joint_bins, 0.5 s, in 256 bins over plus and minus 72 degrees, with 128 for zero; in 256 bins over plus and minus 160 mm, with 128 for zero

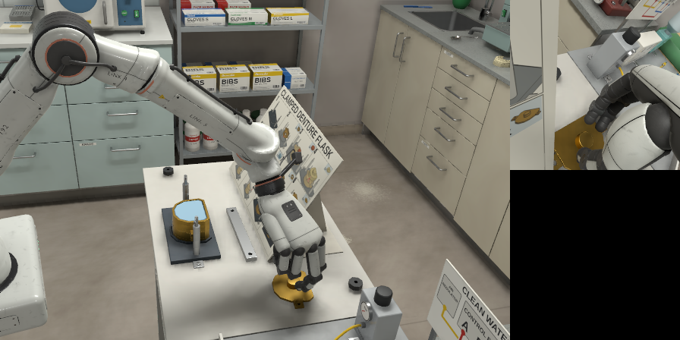R joints 6 34 95 -64 56 86, 690 -177 43, -1 0 -100, 28 -96 0, 37, tips 21 37 177, 34 95 178, 9 95 178, -14 57 94, -31 56 85. Torso joints 522. Base. Camera 225 -909 824, 37 77 -52, 91 -40 6

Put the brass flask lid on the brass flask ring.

128 131 128 127 126 132 69 128 128 128 128 128 128 128 128 128 128 128 128 128 128 128 128 128 128 128
